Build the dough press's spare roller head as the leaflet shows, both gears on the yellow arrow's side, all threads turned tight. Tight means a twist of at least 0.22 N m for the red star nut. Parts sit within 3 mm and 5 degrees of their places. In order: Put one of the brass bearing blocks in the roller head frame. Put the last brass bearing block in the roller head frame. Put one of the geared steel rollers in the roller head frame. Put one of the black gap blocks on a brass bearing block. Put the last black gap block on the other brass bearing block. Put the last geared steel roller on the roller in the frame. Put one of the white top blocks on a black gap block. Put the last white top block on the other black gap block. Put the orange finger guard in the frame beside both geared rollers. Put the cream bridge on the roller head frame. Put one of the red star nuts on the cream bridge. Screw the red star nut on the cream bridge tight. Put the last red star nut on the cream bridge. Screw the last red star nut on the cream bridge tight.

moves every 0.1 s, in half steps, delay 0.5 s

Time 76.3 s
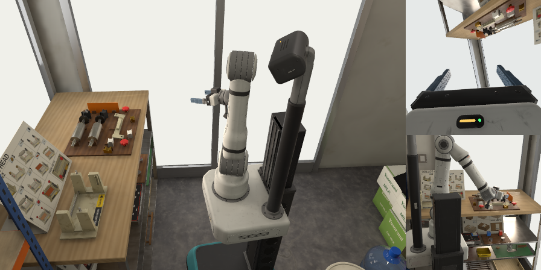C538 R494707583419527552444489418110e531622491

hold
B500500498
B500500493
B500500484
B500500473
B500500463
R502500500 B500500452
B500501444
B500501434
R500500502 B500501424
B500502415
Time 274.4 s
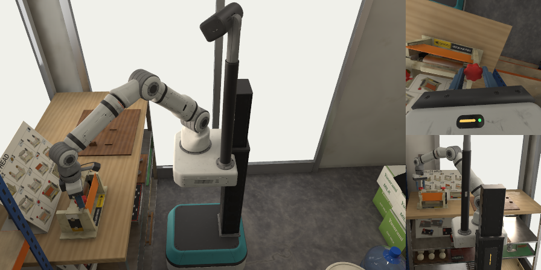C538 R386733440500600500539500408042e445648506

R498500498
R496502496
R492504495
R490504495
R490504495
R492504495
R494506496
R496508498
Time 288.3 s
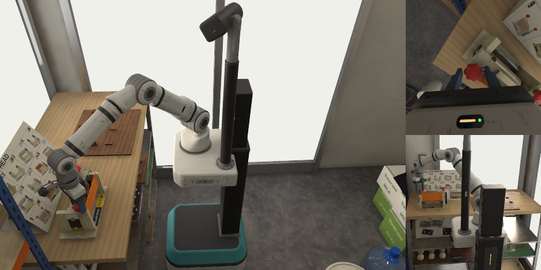C538 R384740438500600500418500557052e442652504

R500500500500376500500
R500500500498376500500
R500500500498376500500
R500498502500376500500
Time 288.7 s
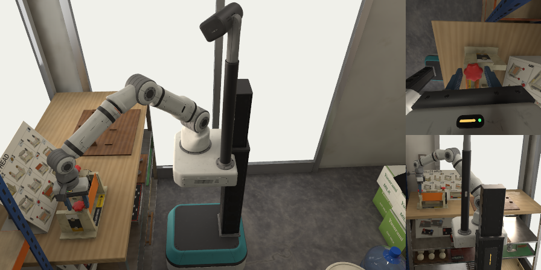C538 R383740438500600500404500471052e442652504

R500498500500384500486
R500500500500426500500
R500500500500470500500
hold
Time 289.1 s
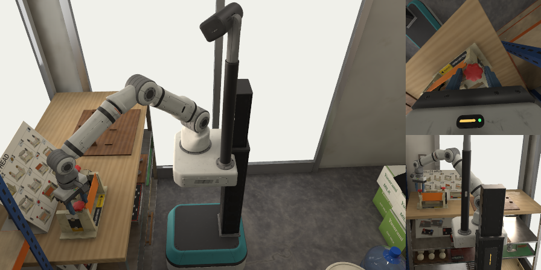C538 R384740438500600500463500407052e442652504

R500500500500508500500
R500500500500552500494
R502500500500596500500
R500500500500618500500
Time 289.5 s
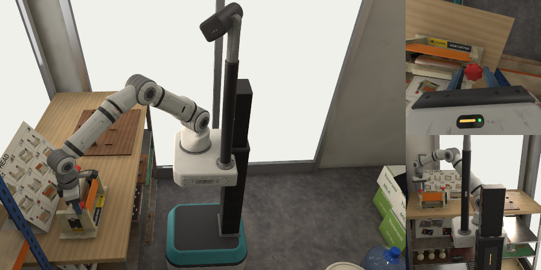C538 R383740438500600501537501407043e442652503

R500500500500624500500
R500500500502624500500
R500500500502624500500
R500500502502624500500
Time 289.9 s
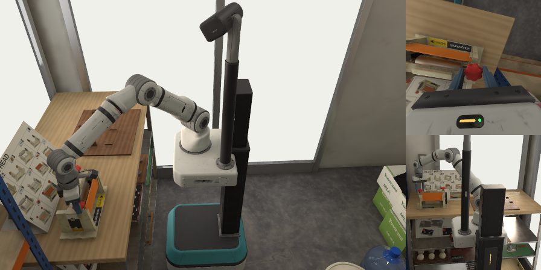C538 R383740438500600501526501403042e442652503

R500500502502624500500
R502500502502624500500
R502500502502624500500
R502500502502624498500
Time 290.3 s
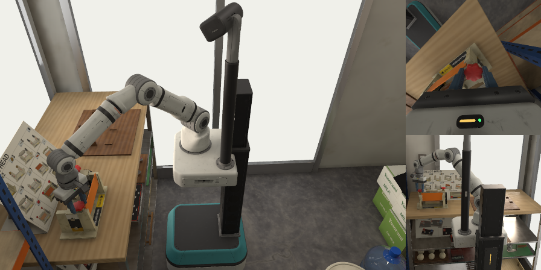C538 R383740438500600500442500418042e442652504

R502500502502624498500
R502500502502624498500
R502500502502624498500
R502500502502624498500
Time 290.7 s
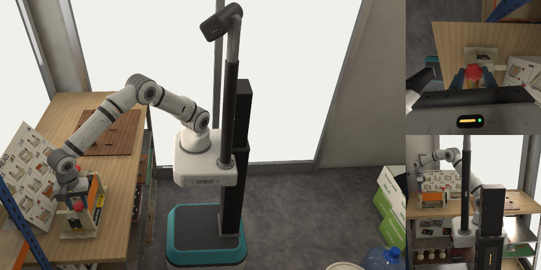C538 R383740438500600499400500494042e442652504

R502500502502624498500
R502500502502624498500
R502500502502624498500
R502500502502624500500
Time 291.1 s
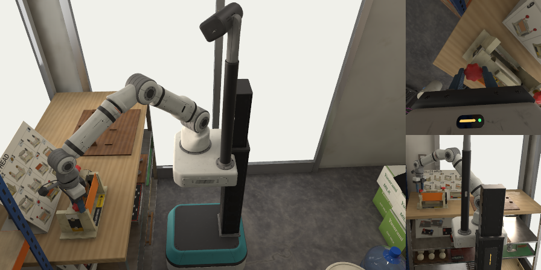C538 R383740438500600499433500574042e442652504

R502500502502624498500
R502500500502624498500
R502500500502624498500
R502500500502624498500
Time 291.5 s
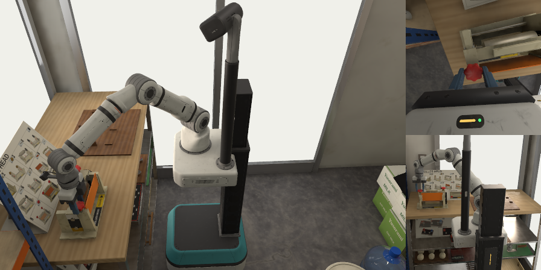C538 R383740438499600499516501599042e442652504

R502500500502616498500
R502500500502576498500
hold
hold
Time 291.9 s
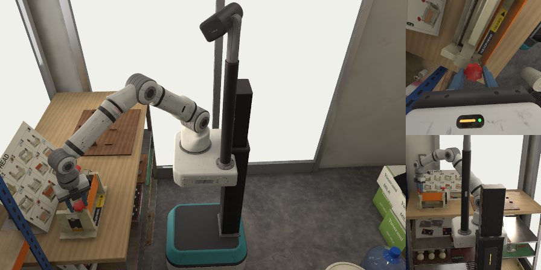C538 R383740438499600499587501549042e443652504

R502500500500500498500
R502500500500500498510
hold
hold
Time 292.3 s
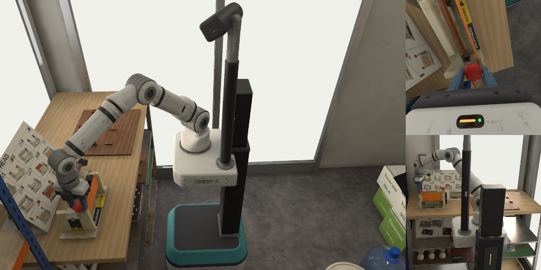C538 R383740438499600500597501476042e443652504

hold
hold
hold
R500500500500492500500
R500500500500450500500
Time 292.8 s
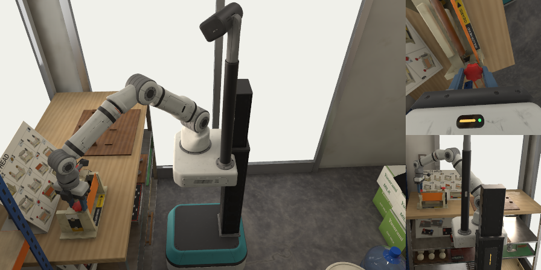C538 R383740438499600500596501474047e443652504

R500500500500406500500
R500500500498382500500
R500498500498376500500
R500498502500376500500
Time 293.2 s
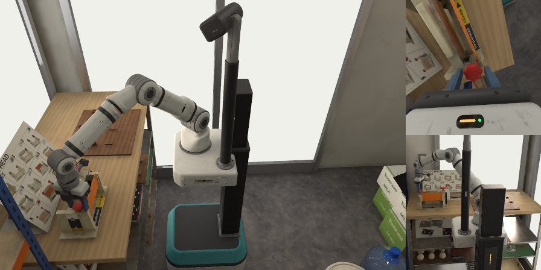C538 R384740438500600500597500474052e442652503

R500500500500376500500
R500500500500376500500
R500500500500376498500
R500498500500376498500
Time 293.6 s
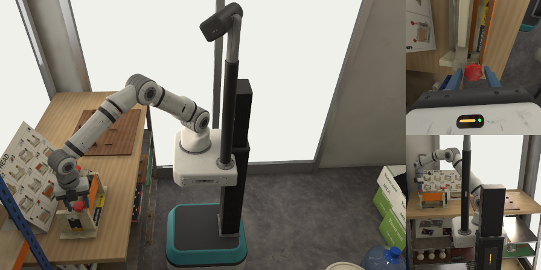C538 R384740438499600500592501540052e442652504

R500500500498376500500
R500500500498376500500
R502500502500376500500
R500500500500376500500
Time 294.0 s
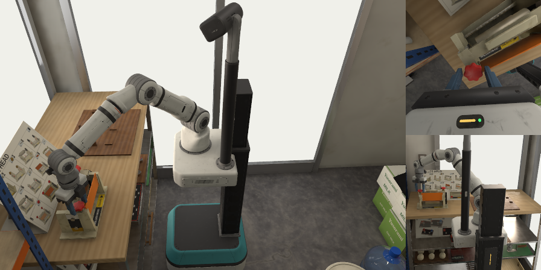C538 R383740438499600500526500597052e442652504

R500500500500376500500
R500498500498376500500
R500498500498376500500
R500500500500376500500
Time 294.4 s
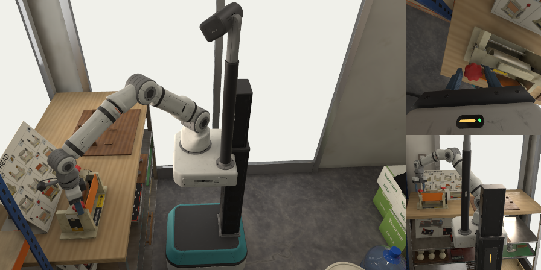C538 R384740438500600499441501581052e442652504

R500500500500376500500
R502500500500376500500
R502500502500376500500
R500500502500376500500
